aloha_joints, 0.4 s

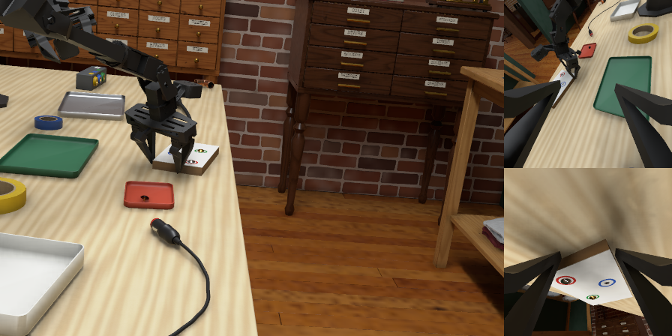R joints 43 43 67 2 50 1, 493 -53 17, 23 26 -94, -66 75 5, 66. L joints 41 -13 132 81 25 59, 315 139 190, 31 -81 -49, -91 -11 -39, 66. Camera 283 -1349 422, 27 92 -29, 96 -25 10
[0.714, -0.230, 2.297, 1.408, 0.428, 1.023, 1.00, 0.756, 0.745, 1.166, 0.040, 0.872, 0.023, 1.00]

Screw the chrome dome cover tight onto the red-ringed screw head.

[0.714, -0.230, 2.297, 1.408, 0.428, 1.023, 1.00, 0.762, 0.549, 1.291, 0.035, 0.931, 0.109, 1.00]
